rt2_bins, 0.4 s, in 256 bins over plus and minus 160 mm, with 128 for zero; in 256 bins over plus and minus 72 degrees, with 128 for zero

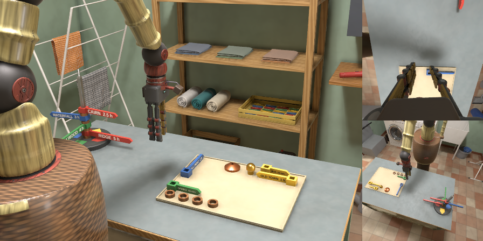R 530 -217 1003, 0 1 -100, 97 -23 0, 42. Base. Camera -784 -541 1619, 90 17 -39, 17 -99 -4

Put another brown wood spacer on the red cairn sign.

0 77 64 103 128 128 128 168 128 128 128
